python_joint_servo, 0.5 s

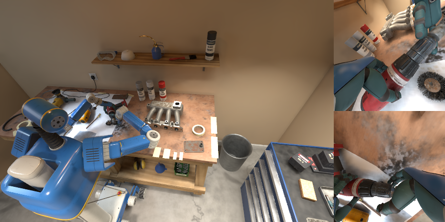R joints 44 53 -42 118 80 -67 167, 514 -22 81, 24 93 -27, -8 -26 -96, 64, tips 15 7 125, 21 86 125, 4 86 125. L joints 45 25 -22 90 56 -84 -12, 617 54 49, -4 -2 -100, -60 80 1, 56, tips 15 -12 124, 21 -82 125, 4 -84 126. Torso joints 599. Base. Camera -309 -722 1064, 69 18 -70, 19 -98 -7
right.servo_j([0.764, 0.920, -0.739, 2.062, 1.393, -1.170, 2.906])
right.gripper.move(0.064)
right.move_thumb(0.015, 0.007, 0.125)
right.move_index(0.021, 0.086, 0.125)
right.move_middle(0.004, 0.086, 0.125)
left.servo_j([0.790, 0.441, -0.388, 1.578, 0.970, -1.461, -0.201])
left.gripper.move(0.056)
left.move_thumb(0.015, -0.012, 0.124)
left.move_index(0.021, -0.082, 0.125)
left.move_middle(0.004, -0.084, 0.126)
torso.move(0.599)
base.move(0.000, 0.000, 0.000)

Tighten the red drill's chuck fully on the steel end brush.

right.servo_j([0.773, 0.907, -0.745, 2.045, 1.388, -1.171, 2.901])
right.gripper.move(0.065)
right.move_thumb(0.015, 0.006, 0.124)
right.move_middle(0.004, 0.087, 0.125)
left.servo_j([0.793, 0.442, -0.385, 1.584, 0.974, -1.466, -0.197])
left.gripper.move(0.042)
left.move_thumb(0.015, -0.031, 0.121)
left.move_index(0.020, -0.069, 0.124)
left.move_middle(0.005, -0.078, 0.124)
